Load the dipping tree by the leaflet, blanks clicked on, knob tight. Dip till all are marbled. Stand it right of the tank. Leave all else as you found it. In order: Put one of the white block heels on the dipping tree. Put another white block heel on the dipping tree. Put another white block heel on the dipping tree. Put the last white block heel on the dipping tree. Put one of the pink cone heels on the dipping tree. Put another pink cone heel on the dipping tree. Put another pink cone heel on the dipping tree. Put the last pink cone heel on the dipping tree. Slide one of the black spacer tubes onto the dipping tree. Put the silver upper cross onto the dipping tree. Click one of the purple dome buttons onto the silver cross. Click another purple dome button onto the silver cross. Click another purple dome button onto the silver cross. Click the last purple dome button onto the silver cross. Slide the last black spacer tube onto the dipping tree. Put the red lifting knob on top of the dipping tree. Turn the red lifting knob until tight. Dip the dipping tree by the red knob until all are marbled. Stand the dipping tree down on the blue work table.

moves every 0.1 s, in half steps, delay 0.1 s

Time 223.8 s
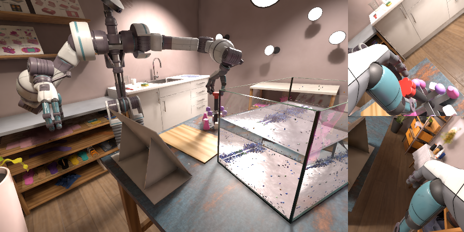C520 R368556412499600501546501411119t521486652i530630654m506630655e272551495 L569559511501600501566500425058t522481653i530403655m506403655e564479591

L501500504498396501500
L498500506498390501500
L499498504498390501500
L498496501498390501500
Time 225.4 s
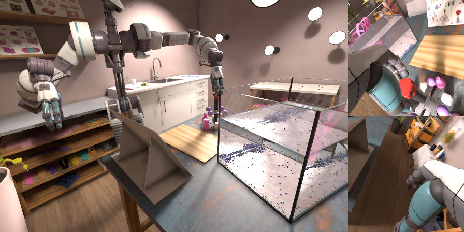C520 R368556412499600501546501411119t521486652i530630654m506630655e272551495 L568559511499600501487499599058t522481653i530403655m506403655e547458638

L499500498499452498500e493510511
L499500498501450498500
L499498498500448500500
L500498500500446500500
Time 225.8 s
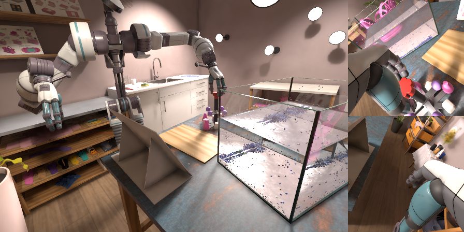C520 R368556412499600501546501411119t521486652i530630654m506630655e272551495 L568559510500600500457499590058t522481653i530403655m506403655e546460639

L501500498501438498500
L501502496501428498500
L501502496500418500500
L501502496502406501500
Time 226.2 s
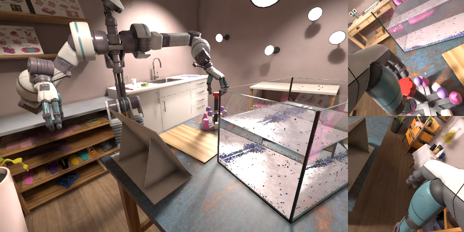C520 R368556412499600501546501411119t521486652i530630654m506630655e272551494 L568558510499600499416500553058t522481653i530403655m506403655e550464633

L503500497502402499500t500498500i500502500m500503500
L501500498504416499500t500496500i500505500m500505500
L500502500504438499500m500505500
L499502502504462499500t500496500i500505500m500505500
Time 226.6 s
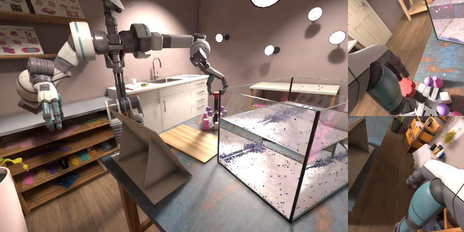C520 R368556412499600501546501411119t521486652i530630654m506630655e272551494 L569558509500600498400500496051t522478653i530407655m506408654e557471619

L499502502504482499500t500497500i500505500m500505500
Lt500497500i500505500m500505500
L498502499502502501500t500497500i500501500m501500500
Lt500497501i500499500m500499500
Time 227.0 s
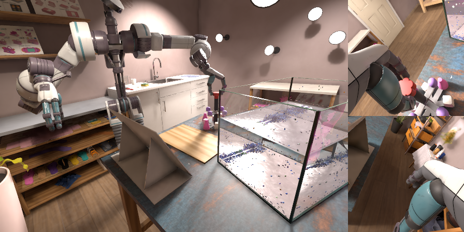C520 R368556412499600501546501411119t521486652i530630654m506630655e272551494 L569558509501600500401501489044t522475653i530411655m506411655e558472616

L498502501499506502500t500496501
L498500501500506500500t500490498i500509498m500506498
L499500502500506500500t502471492i499522495m500512497
L500500500500510500500t504456483i499533490m501518494
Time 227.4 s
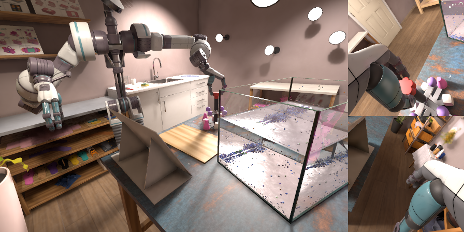C520 R368556412499600501546501411119t521486652i530630654m506630655e272551495 L569559509501600500400501493040t522472653i530411654m506411654e558472617

L498500499500512500500t504454482i499533489m501518494
L498504499500512500500t504452481i500534488m501519494
L498506499499522502500t504453481
L498506501499556502500
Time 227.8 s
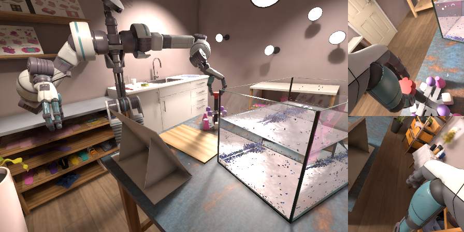C520 R368556412500600501546501411119t521486652i530630654m506630655e272551495 L568559509500600500400500504038t522471653i531412654m505412654e557470620

L498506501500588500500i498534488
L495506503500598500500e459464582
L497506503498594501500
L497506503497582503500
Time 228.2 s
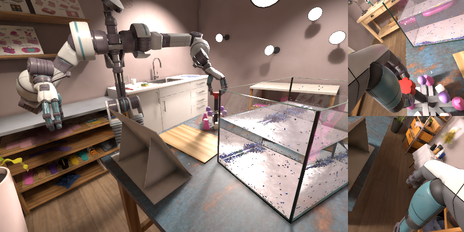C520 R368556412500600500546500411119t521486652i530630654m506630655e273551495 L568559510501600501423500564038t521471653i530412654m505412655e549464635

L497506503499568502500
L497506503499560502500
L497506503499558502500
L499506504499552502500e499480498
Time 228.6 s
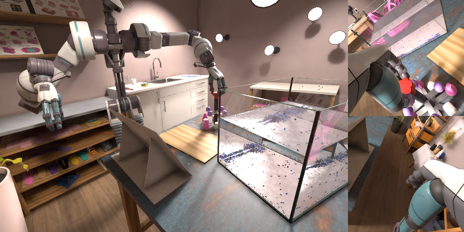C520 R368556412499600501546501411119t521486652i530630654m506630655e273551495 L568559510501600501460500592038t521471653i530412654m505412655e547460639

L499506504499548502500e505474489
L499506504499546502500
L499506502499546502500
L499506504499548502500
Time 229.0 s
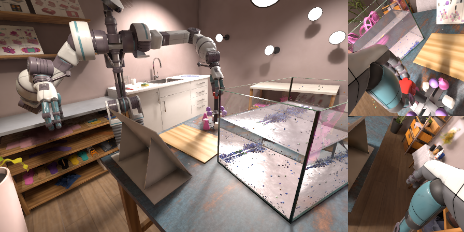C520 R368556412499600501546501411119t521486652i530630654m506630655e273551495 L568559510501600500493500600038t522471653i530412654m505412655e548456637

L501506504500550500500
L501506502500552500500
L501504502501552502500
L501504502501562502500
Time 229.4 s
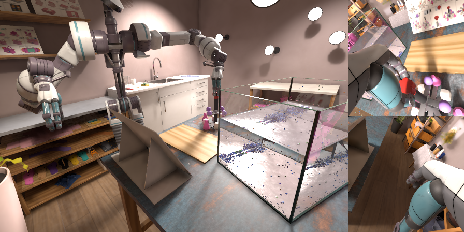C520 R368556412499600501546501411119t521486652i530630654m506630655e273551495 L568559511501600500530500596038t522471653i530412654m505412655e550460634

L501504502500578500500
L501504502500590500500
L504504501502598501500
L504504501502604501500
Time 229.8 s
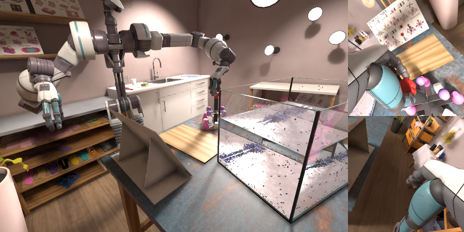C520 R368556412499600501546501411119t521486652i530630654m506630655e273551495 L568559511501600499579500561038t524471653i529412654m505413655e556468622

L504504501502608501500
L504504501504596501500
L504504501504558501500t498453481m502516494
hold
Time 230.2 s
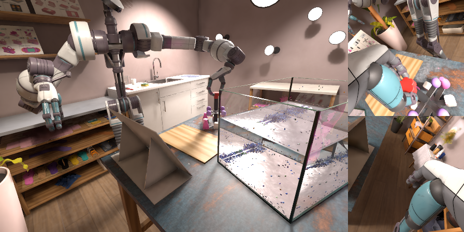C520 R368556412499600501546501411119t521486652i530630654m506630655e273551495 L569559511500600499600500504037t531470653i528411654m505415654e561477608

Lt493454481i501536488
hold
L503506503502504501500t492453480
L503510503502508501500
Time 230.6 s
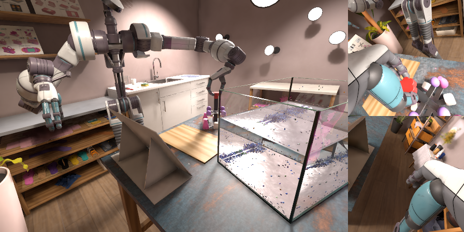C520 R368556412500600501546501411119t521486652i530630654m506630655e273551495 L568559511500600500600500503037t530470653i530411655m505415654e561477607

L503514503500518500500t491454481
L503514503500540500500
L504514501502550501500
L504514501502536501500t490454481i499535488
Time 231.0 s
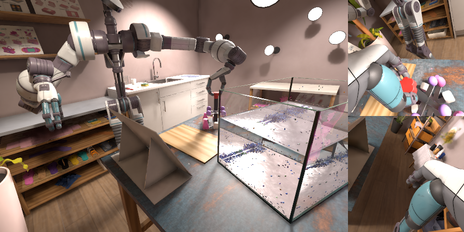C520 R368556413500600501546501411119t521486652i530630654m506630655e273551495 L568559511500600499598500482037t529470653i530411655m505415654e562479603

L504514501
Lt499454481m501516494
hold
L504514501502512499500
